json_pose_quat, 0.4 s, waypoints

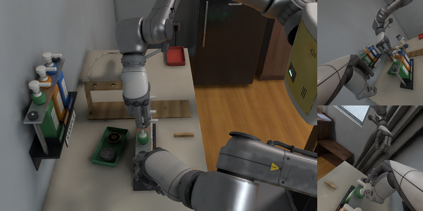R 616 164 1027, -2 2 -100, -1 100 2, 16, tips 16 34 134, 26 66 135, 7 66 135, -11 47 60. L 588 394 1063, 30 -30 -91, -64 64 -42, 30, tips 15 -28 134, 26 -73 135, 7 -74 135, -11 -43 71. Base. Camera 575 807 1638, 0 -75 -66, -100 2 -2
{"right": {"position": [0.616, 0.164, 1.027], "rotation": [0.009, 0.004, -1.000, -0.011], "gripper": 0.016, "thumb": [0.016, 0.034, 0.134], "index": [0.026, 0.066, 0.135], "middle": [0.007, 0.066, 0.135], "ring": [-0.011, 0.047, 0.060]}, "left": {"position": [0.588, 0.394, 1.063], "rotation": [0.083, -0.373, 0.902, -0.200], "gripper": 0.030, "thumb": [0.015, -0.028, 0.134], "index": [0.026, -0.073, 0.135], "middle": [0.007, -0.074, 0.135], "ring": [-0.011, -0.043, 0.071]}, "base": [0.000, 0.000, 0.000]}

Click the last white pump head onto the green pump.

{"right": {"position": [0.620, 0.167, 1.023], "rotation": [0.002, -0.001, -1.000, -0.012], "gripper": 0.001, "thumb": [0.017, 0.057, 0.126], "index": [0.023, 0.053, 0.130], "middle": [0.006, 0.056, 0.131]}, "left": {"position": [0.587, 0.393, 1.064], "thumb": [0.014, -0.027, 0.134]}}
